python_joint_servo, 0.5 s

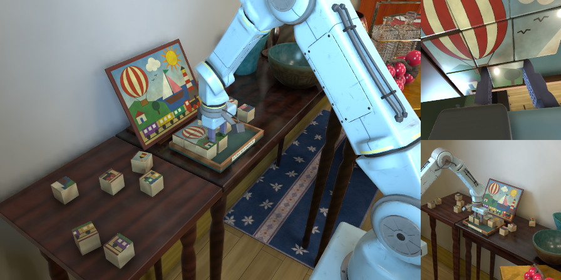R joints 16 40 -1 103 -11 44 -27, 555 -149 41, 0 0 -100, -3 -100 0, 38. Torso joints 540. Base. Camera 104 513 595, 47 -68 -57, -82 -58 1
arm.servo_j([0.279, 0.700, -0.017, 1.790, -0.185, 0.761, -0.469])
arm.gripper.move(0.038)
torso.move(0.540)
base.move(0.000, 0.000, 0.000)

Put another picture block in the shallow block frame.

arm.servo_j([0.285, 0.703, -0.010, 1.786, -0.186, 0.770, -0.483])
arm.gripper.move(0.048)
